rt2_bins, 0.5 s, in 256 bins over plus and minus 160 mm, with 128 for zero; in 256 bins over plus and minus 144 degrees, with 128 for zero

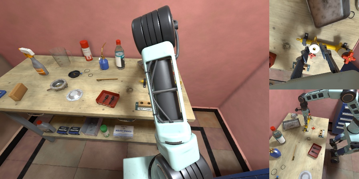R 592 -57 107, 0 0 -100, 34 -94 0, 45. Camera -1 128 591, 68 -6 -73, -9 -100 0

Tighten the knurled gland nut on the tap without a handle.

0 129 128 128 128 128 182 172
